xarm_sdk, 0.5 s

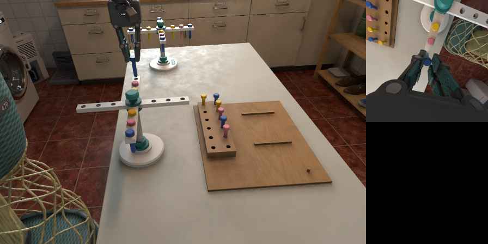R 539 132 270, 0 0 -100, -100 1 0, 17. Base. Camera 624 -602 573, 6 78 -62, 99 -10 -2
arm.set_servo_cartesian([538.5, 132.1, 270.0, -179.8, 0.2, -90.4])
arm.set_gripper_position(129)
base.move(0.0, 0.0, 0.0)

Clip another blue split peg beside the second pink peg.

arm.set_servo_cartesian([537.4, 132.7, 261.7, -179.8, 0.3, -90.4])
arm.set_gripper_position(1)
